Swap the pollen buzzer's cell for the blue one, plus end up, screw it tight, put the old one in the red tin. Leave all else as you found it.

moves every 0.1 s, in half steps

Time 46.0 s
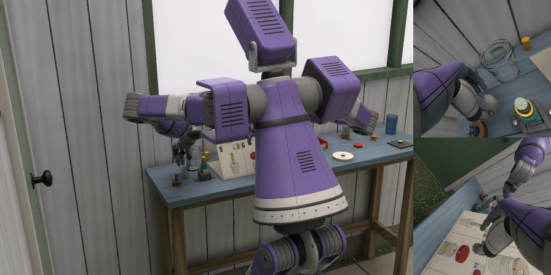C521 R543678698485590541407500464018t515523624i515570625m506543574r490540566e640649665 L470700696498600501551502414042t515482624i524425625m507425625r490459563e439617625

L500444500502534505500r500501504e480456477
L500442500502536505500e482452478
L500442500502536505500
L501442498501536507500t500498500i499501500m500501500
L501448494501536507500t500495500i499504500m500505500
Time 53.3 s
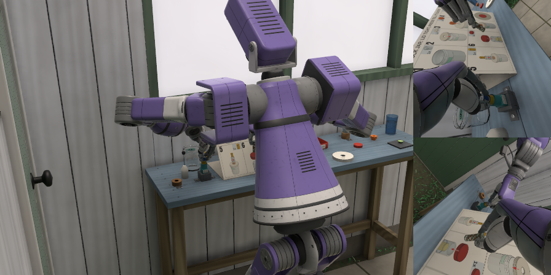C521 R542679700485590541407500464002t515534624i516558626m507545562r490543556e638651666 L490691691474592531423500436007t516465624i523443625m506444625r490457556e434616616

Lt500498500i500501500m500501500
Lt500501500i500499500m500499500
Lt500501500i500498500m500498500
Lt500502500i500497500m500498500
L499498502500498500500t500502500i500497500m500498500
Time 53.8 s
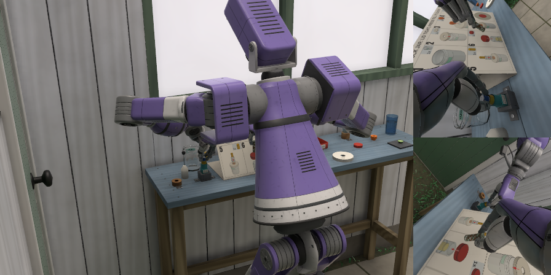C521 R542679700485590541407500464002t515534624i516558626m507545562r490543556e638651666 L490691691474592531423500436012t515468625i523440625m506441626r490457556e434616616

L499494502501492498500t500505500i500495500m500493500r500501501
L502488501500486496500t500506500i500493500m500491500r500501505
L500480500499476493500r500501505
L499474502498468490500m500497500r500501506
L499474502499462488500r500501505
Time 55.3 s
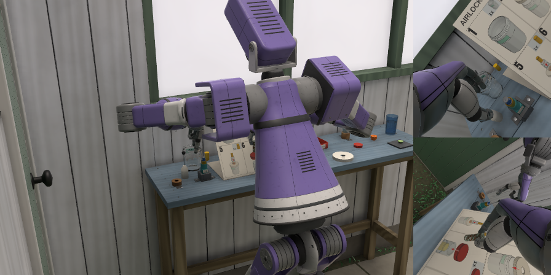C521 R542679700485590541407500464002t515534624i516558626m507545562r490543556e638651666 L482680693484598507505508400046t515484625i523423625m506422626r490460566e435621616

L472500506498464490500e504500506
L471500508499464488500
L471500508499462488500
L470500507498462490500
L471500508498462490500
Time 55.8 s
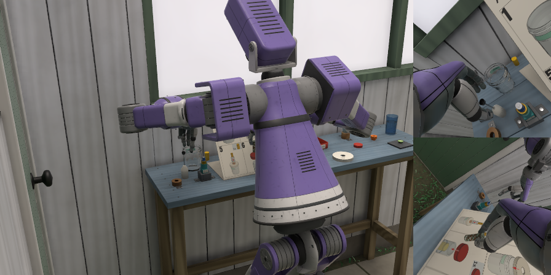C521 R542679700485590541407500464002t515534624i516558626m507545562r490543556e638651666 L475680695493600502538504408046t515484625i523423625m506422626r490460566e436623617

L472500506498464490500
L475500505498468490500
L479500505499474493500
L485500503500480496500
L493500501499490497500e501494503
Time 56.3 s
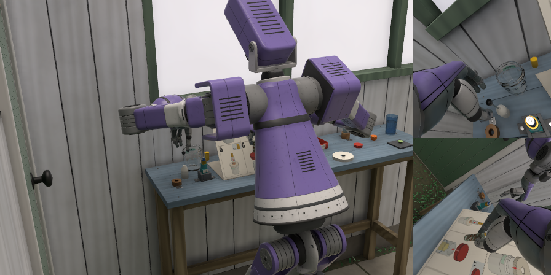C521 R542679700485590541407500464002t515534624i516558626m507545562r490543556e638651666 L470680696500600500560500420046t515484625i523423625m506422626r490460566e436624618

hold
hold
hold
L500518500
L500536500
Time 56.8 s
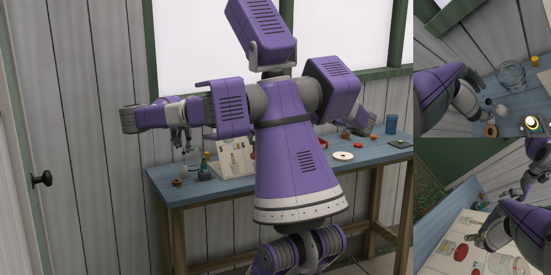C521 R542679700485590541407500464002t515534624i516558626m507545562r490543556e638651666 L470683696500600500560500420046t515484625i523423625m506422626r490460566e437624618

L500556500
L499566502
L500572500e510530503
L501564498t500496500i500502500m500503500e510524503
L501552498i500501500m500502499
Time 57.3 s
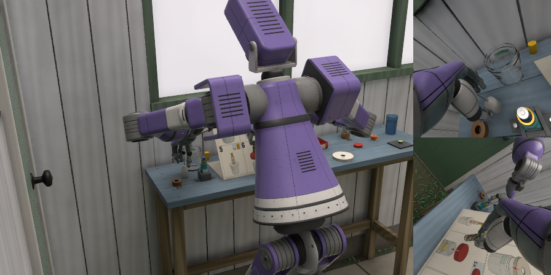C521 R542679700485590541407500464002t515534624i516558626m507545562r490543556e638651666 L469699696500600499560500420043t515482625i523424625m506424626r490460566e439631618

L500538500t500492499i500503500m500504499r500500499
L500530500t500498500i500504500m500503500r500500501
L500524500t500497499i500502500m500502500r500499500
L500514500t500501500i500501500r500500501
L500506500i500501500m500501500
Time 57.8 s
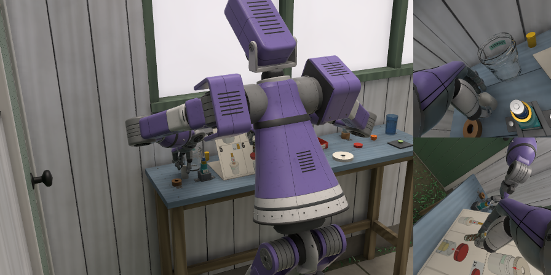C521 R542679700485590541407500464002t515534624i516558626m507545562r490543556e638651666 L470705696500600500560500420036t515478624i523427625m506427625r490460566e441635618

hold
hold
Lt500498500i500502500m500502500
Lt500493500i500504500m500505500
L500500500500498500500t500496500i500504500
Lt500496500i500505500m500505500
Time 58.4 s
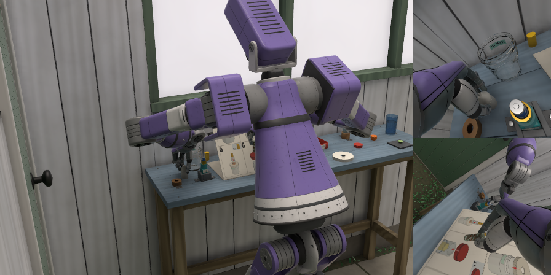C521 R542679700485590541407500464002t515534624i516558626m507545562r490543556e638651666 L470705696500600500561500421027t515474624i523432625m506432625r490460566e441635618

Lt500497500i500504500m500505500
L500498500t500501500i500505500
L500484500500494500500t500497499i500501499m500501499
L500466500500486500500t500491498i500502499m500502499r500500497
L500442500500476500500t501484496i499504499m500504498
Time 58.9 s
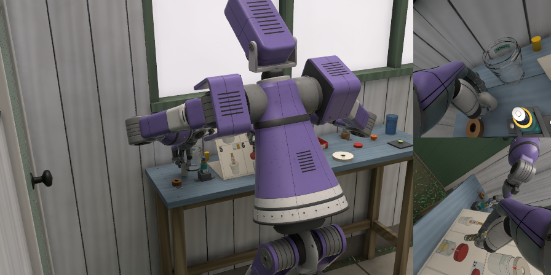C521 R542679700485590541407500464002t515534624i516558626m507545562r490543556e638651666 L469701696500600500566500425024t515473624i524434625m506434625r490460565e441634619

L500426500500468500500i499506499m500505498r500500497e503474521
L502416501500464500500i499508498m500507497r500500497e505468530
L506418501500462500500r500500497e511472532
L517426497499462502500m500507498r500500497e519480539
L530438495499462502500r500500497
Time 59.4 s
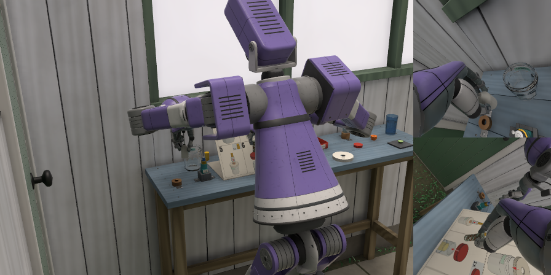C521 R542680700485590541407500464002t515534624i516558626m507545562r490543556e638651666 L472681696500600501587500451022t515472624i524434625m506435625r490460560e443628626

L547460491497462501500e537494550
L562476489498462499500r500499497e545488557
L574490486500462500500e551480562
L573500485499466502500e553480559
L550512490499474502500r500499499e542490541
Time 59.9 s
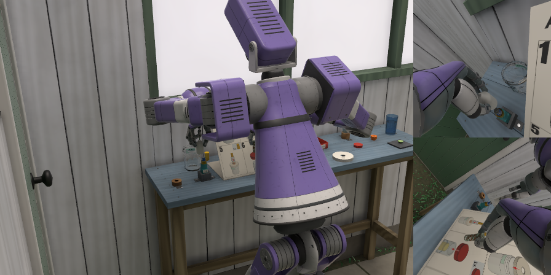C521 R542680700485590541407500464002t515534624i516558626m507545562r490543556e638651666 L488677693500600500598500481022t515472624i524434625m506435625r490459557e454624640

L523518494498482499500e525498522
L506514496498490499500
hold
L500502500
hold
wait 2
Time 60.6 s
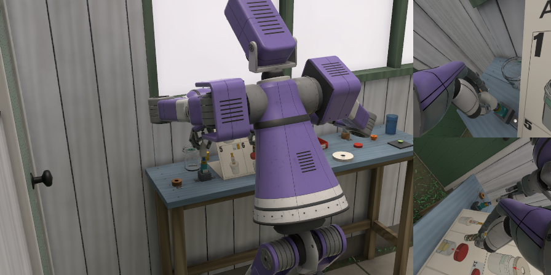C521 R542679700485590541407500464002t515534624i516558626m507545562r490543556e638651666 L490679692500600500599500487022t515472624i524434625m506435625r490458556e457624643

L501512498
L501522498e502500501
L501526498e501494503
L500520500e503492504
L500518500e503494504
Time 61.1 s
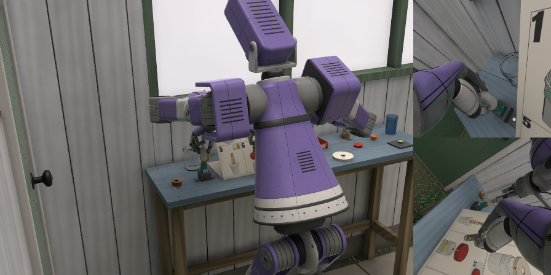C521 R542679700485590541407500464002t515534624i516558626m507545562r490543556e638651666 L490684692500600500599500487022t515472624i524434625m506435625r490458556e458624643

L500512500e503492504
L500512500e503492504
L500510500t502486496r500499500e503492504
L500508500e501496503
hold
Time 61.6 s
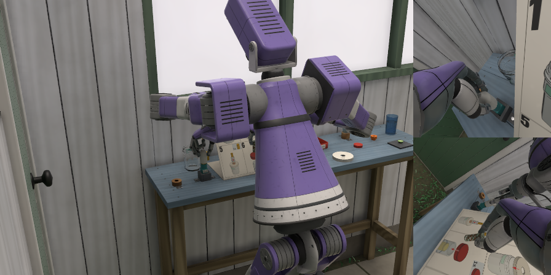C521 R542680700485590541407500464002t515534624i516558626m507545562r490543556e638651666 L490687692500600500599500487022t516472624i524434625m506435625r490457556e458622644

hold
hold
L500502500500518500500t502484496i499508498m500507497
L500502500500542500500
L498502499500574500500e456472468
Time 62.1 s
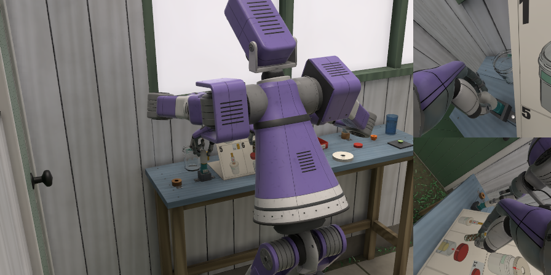C521 R542679700485590541407500464002t515534624i516558626m507545562r490543556e638651666 L490687692500600500595500468022t516472624i524434625m506435625r490457556e456621643

L498502499500600500500
L498502499500614500500e432462439
L500502500501614498500
L500502500499616497500e439466426
L499502497500614500500
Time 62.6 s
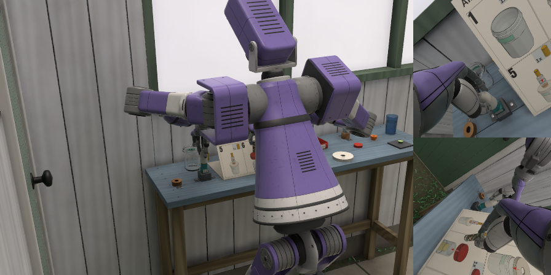C521 R542679700485590541407500464002t515534624i516558626m507545562r490543556e638651666 L490687692500600499523499403022t517472624i524434625m507435625r490457556e440612627

L499504497501610498500e466458451
L501504498499606497500
L501502498499586497500e498456495
L500502500501572498500
L497502501501550498500e512468515
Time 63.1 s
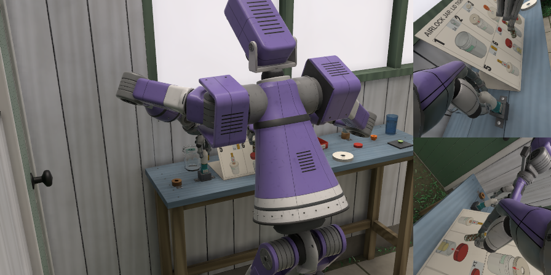C521 R542679700485590541407500464002t515534624i516558626m507545562r490543556e638651666 L490687692500600500446499416022t517472624i524434625m507435625r490457556e437599623

L496502503500536500500e504498506
L499502502500536500500e491534491
L500502500500542500500
L501502498500556500500e492574489
L501502498498572499500
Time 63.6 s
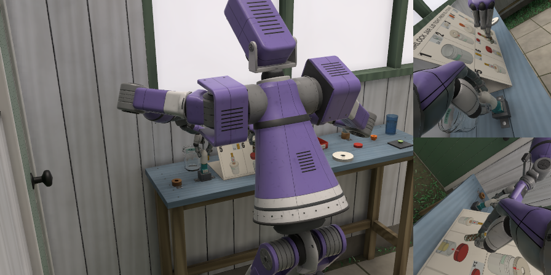C521 R542680700485590541407500464002t515534624i516558626m507545562r490543556e638651666 L490687692499600500417499445022t517472624i524434625m507435625r490457556e436607622

L498502499499590497500t500484495
L500502500501604498500
L502502501500612500500e559526573
L502502501500614500500
L500502500497616501500e585508584
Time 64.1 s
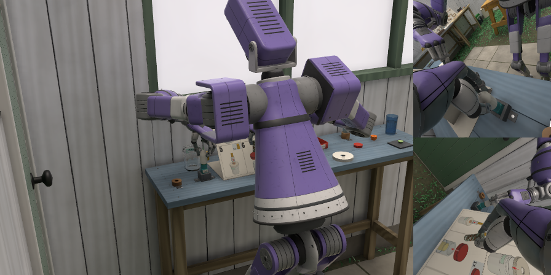C521 R542679700485590541407500464002t515534624i516558626m507545562r490543556e638651666 L490687692501600501407501536022t516472624i524434625m507435625r490457556e448618635

L501502498499612502500
L501500498499592502500e575492560
L500500500499564502500t500487496i499507498m500505498
L498502499498538504500t500495499i499502500m500502500
Lt500501500i500499500m500499500
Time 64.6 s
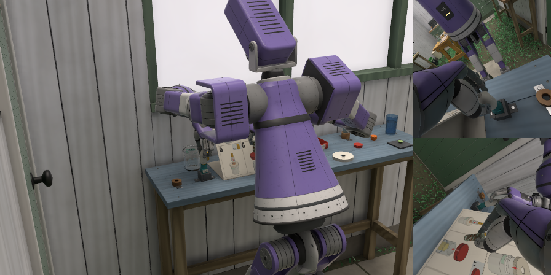C521 R542679700485590541407500464002t515534624i516558626m507545562r490543556e638651666 L490687692501600500445500584023t516473624i524434625m507435625r490457556e463618648

L498500499499500502500i500498500
L497500501500492500500t500501500i500498500m500498500
L500500500500474500500t500501500i500497500m500497500
L500502500499452502500t500505500i500495500m500494500r500500501e464496477
L498502499499424502500t500505500r500502505
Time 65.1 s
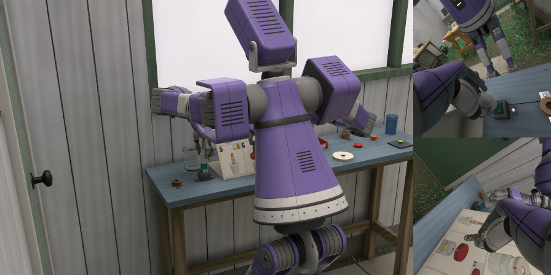C521 R542680700485590541407500464002t515534624i516558626m507545562r490543556e638651666 L490687692499600500426500567032t516477624i524429625m507430625r490457557e460618646

L498500499500400500500r500503506
L498496499503390499500t499501500r500502507e417488424
L498498499501388498500m500499500r500501505
L500498500501388498500e435474424
L500500500501394498500r500500502
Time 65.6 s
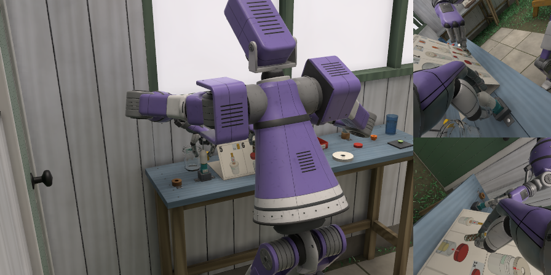C521 R542680700485590541407500464002t515534624i516558626m507545562r490543556e638651666 L490687692499600499403499475037t515479624i524428625m507427625r490460565e441615628

L500498500503406499500
L500498500503418499500e485440477
L502498501501436498500
L502498501501452498500e499466497
L501502498500464500500e495498493
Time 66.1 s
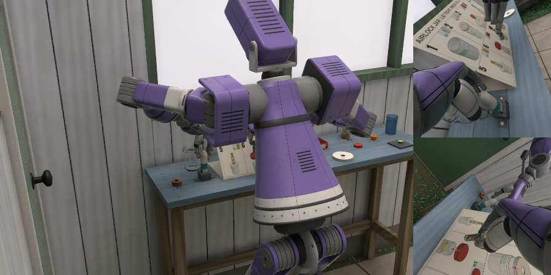C521 R542680700485590541407500464002t515534624i516558626m507545562r490543556e638651666 L490687692500600500435500424037t515479624i524428625m507427625r490460566e437602622

L501500498500468500500
L500498500500462500500
L500500500500450500500
L500500500500430500500
L499500502500412500500
